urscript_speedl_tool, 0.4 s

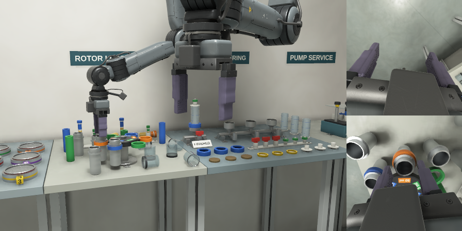R -272 268 1156, 0 100 0, -47 0 89, 51. L 52 93 576, 0 100 0, -72 0 69, 94. Base. Camera 394, 0 18 98, 100 0 0

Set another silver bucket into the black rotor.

speedl(in_tool([0.056, 0.155, -0.052, 0.00, -0.01, -0.51]), a=5) # right
rq_move(103) # right
speedl(in_tool([0.000, 0.000, 0.000, 0.00, 0.00, 0.00]), a=5) # left
rq_move(0) # left
set_base([0.000, 0.000, 0.000])
